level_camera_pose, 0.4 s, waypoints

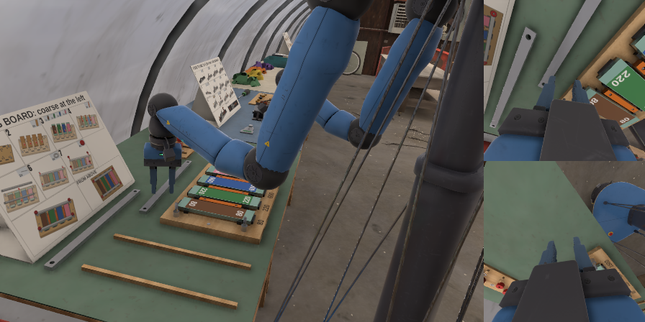R 166 436 1257, -1 100 1, 70 2 -71, 36. L -174 474 911, 0 100 0, 99 0 17, 36. Base. Camera 530, 3 38 92, 100 -9 0
R541609564499600501570502429036 L457619478500600500599500517036 B500500500

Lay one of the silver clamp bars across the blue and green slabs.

L449620479500600500598500480036
